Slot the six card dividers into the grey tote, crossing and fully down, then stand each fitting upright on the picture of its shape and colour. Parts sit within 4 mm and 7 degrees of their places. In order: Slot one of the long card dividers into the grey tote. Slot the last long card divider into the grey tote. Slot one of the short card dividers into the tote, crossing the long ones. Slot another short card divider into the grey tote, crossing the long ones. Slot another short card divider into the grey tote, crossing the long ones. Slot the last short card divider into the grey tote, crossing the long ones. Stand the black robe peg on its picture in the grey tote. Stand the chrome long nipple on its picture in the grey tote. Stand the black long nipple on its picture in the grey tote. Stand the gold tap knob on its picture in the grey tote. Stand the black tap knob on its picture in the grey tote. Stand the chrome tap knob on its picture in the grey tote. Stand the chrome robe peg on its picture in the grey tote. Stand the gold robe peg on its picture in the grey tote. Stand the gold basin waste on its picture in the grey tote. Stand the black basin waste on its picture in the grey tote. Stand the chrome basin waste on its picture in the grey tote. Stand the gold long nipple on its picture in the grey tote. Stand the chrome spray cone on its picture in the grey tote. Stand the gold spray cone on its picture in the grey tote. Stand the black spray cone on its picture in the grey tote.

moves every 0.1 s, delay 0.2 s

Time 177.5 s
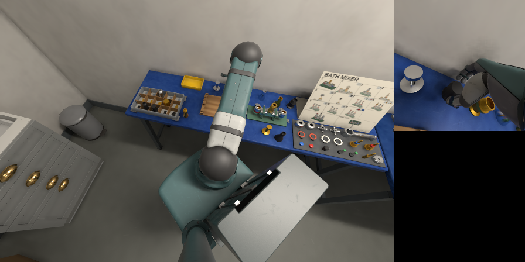C561 R561696454488599507547500588052t515513625i521580625m504580625e539579368 E462562

Rt500504500i500495500m500495500
Rt500504500i500495500m500495500
Rt500505500i500495500m500495500
Rt500500499i499500500m500495500
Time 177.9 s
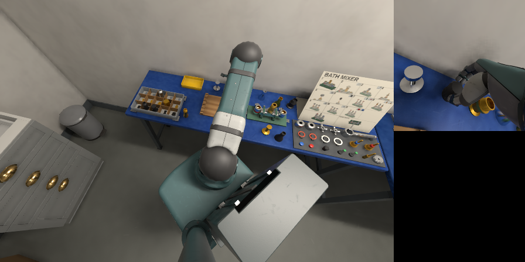C561 R561696454488599507547500588040t515519625i521574625m504574625e539579368 E462562

Rt500502500i500499500m500499500
Rt500508498i500495499m500499499
Rt501515497i500492498m500498498
R499492500t501513498m500497499
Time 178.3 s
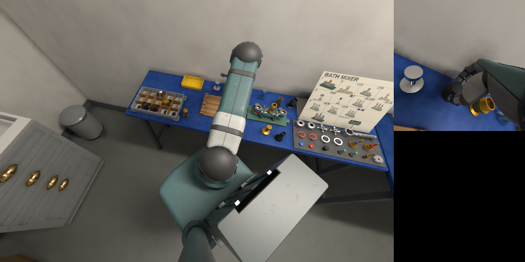C561 R561696454488599507547500588037t515519625i521572626m504570626e539579368 E462562

R498479499m500496499
R493466498500499500500i499492498
R485459496500498500500t501513498
R475460494500496500500t501514497i499490498m500495499
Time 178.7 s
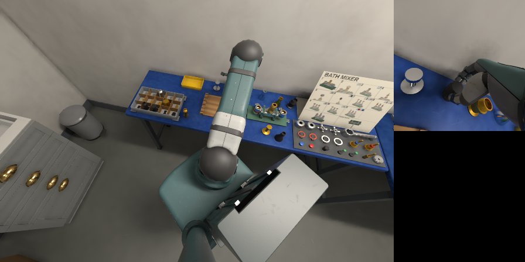C561 R561692454488599507547500588034t515522624i521571625m504571625e539576367 E462562

R465467491500494500500t501516497i500489498
R456476489500493500500
R450485488500492500500t501516496
R446492488499491500500
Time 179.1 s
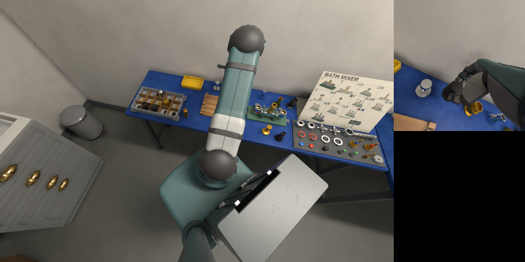C561 R551676452488599506543499591034t515522625i521571625m504570625e533562361 E462562

R445497487499491500500
R444499487500490500500
R443500487500490500500
R443500486499490501500
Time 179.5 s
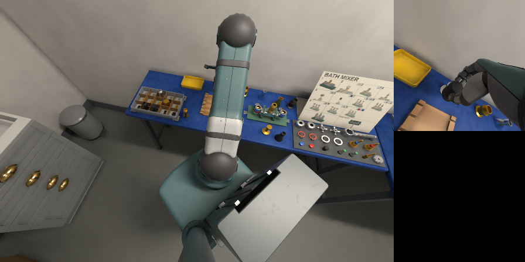C561 R530672446487599504531500595034t515522624i522571625m504570625e523555358 E462562

R443500486499490501500
R443499487500489500500
R443500486500489500500
R443500486500489500500
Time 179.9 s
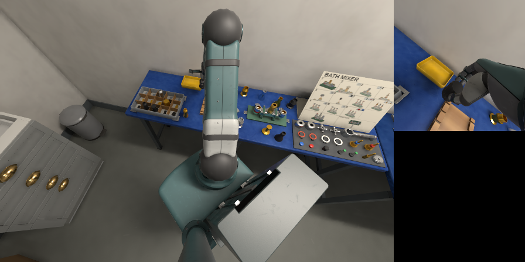C561 R509672442487599503518500598034t515522624i522571625m504570625e513552356 E462562

R443500486500489501500
R442499487500489501500
R442499486500489501500
R443499486500489500500
